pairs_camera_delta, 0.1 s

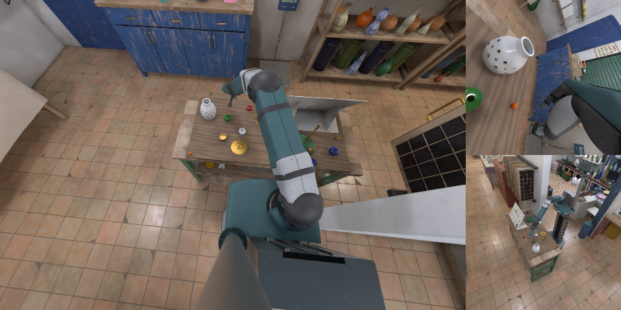R -8 -387 1001, 31 4 95, -74 -62 27, 21, tips 15 22 124, 15 72 126, 6 43 74. Base. Head 5 67. Camera 934, 0 -40 -92

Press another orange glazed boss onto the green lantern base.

position x=+0 y=+7 z=+17 grip=+1 thumb thumb_x=+0 thumb_y=+0 thumb_z=+0 index index_x=+0 index_y=+0 index_z=+0 middle middle_x=+0 middle_y=+0 middle_z=+0 | base forward=+0 left=+0 turn_left=+0.0
